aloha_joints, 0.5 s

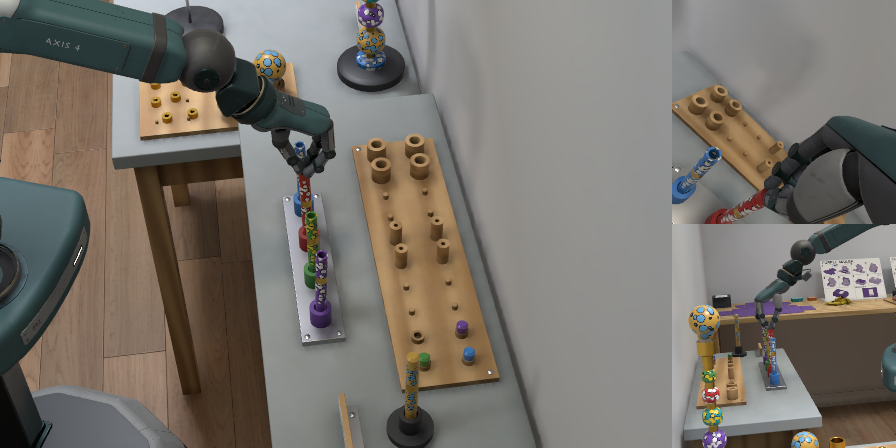R joints -24 -4 119 28 0, 477 207 161, 0 0 -100, 91 41 0, 0, tips 16 41 123, 23 53 125, 6 51 125. Torso joints 491. Base. Camera 835 -831 1210, -20 65 -73, 96 27 -2
[-0.428, -0.065, 2.074, 0.489, 0.000, 0.00, 0.016, 0.041, 0.123, 0.023, 0.053, 0.125, 0.006, 0.051, 0.125, 0.491, 0.000, 0.000, 0.000]

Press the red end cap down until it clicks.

[-0.424, -0.046, 2.115, 0.432, -0.003, 0.00, 0.015, 0.045, 0.122, 0.023, 0.051, 0.124, 0.006, 0.049, 0.124, 0.491, 0.000, 0.000, 0.000]
